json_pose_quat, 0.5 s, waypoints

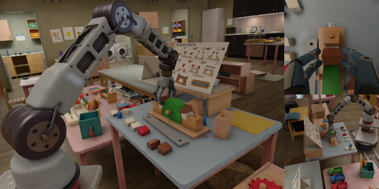R 862 -389 107, 17 11 -98, 56 -83 0, 55, tips 18 -35 146, 18 35 147, -18 35 147, -18 -35 146. Base. Camera -126 -319 472, 95 5 -31, 2 -100 -9
{"arm": {"position": [0.862, -0.389, 0.107], "rotation": [0.028, -0.952, -0.289, -0.099], "gripper": 0.055, "thumb": [0.018, -0.035, 0.146], "index": [0.018, 0.035, 0.147], "middle": [-0.018, 0.035, 0.147], "ring": [-0.018, -0.035, 0.146]}, "base": [0.000, 0.000, 0.000]}

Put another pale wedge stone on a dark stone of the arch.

{"arm": {"position": [0.875, -0.339, 0.161], "rotation": [0.013, -0.950, -0.305, -0.063], "gripper": 0.085, "thumb": [0.018, -0.050, 0.146], "index": [0.018, 0.051, 0.147], "middle": [-0.018, 0.050, 0.147], "ring": [-0.018, -0.051, 0.147]}}
